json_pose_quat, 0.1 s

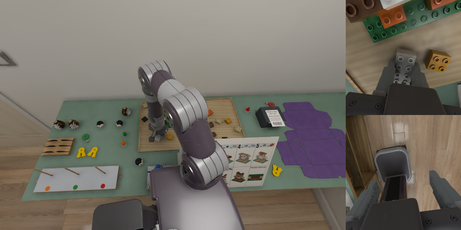R 306 -166 239, 0 0 -100, 0 -100 0, 94. L -62 481 31, 0 1 -100, 80 -60 -1, 31. Base. Head 81 57. Camera -50 72 868, 9 54 -84, 99 -16 0
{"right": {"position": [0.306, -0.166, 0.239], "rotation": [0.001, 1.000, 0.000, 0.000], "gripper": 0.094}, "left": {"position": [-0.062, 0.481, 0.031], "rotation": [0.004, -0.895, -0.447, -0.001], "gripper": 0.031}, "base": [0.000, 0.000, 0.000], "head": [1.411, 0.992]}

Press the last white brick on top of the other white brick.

{"left": {"position": [-0.060, 0.483, 0.057], "rotation": [0.004, -0.915, -0.403, -0.001], "gripper": 0.021}, "head": [1.409, 0.992]}
